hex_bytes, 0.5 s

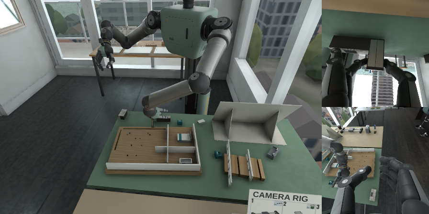R -345 450 1033, 4 52 -85, -100 0 -4, 19, tips 0 -19 145, 23 18 147, 0 18 147, -23 17 147. L -69 801 1007, 5 70 72, -100 1 6, 30, tips 0 25 145, 23 -85 142, 0 -23 146, -23 -88 140. Base. Camera 868, -2 59 81, 100 3 0

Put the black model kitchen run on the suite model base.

8027FD801800800800DA18008008008008008008008008008008008007688235535BB8055BDE1880080080080080080080080080080083681C800800800
